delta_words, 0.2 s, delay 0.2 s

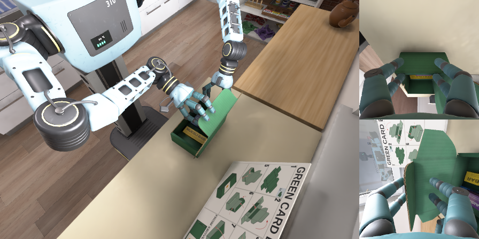R 57 495 316, 72 43 -54, -34 90 26, 46, tips 18 -34 131, 19 28 131, -19 28 130, -19 -31 131. L 121 625 480, -27 90 -35, 79 0 -61, 59, tips 19 37 131, 19 -37 131, -19 -38 131, -19 38 131. Base. Camera 1443, -4 85 53, 100 5 0

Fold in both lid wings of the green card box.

R left 37 up 13 away 8 tipaway 13 tipleft 11 open 4t500500500i500505500m500505500r500498500 L up 5 tipaway 1 open 1t500500500i500500500m500497500r500504500 B500500500
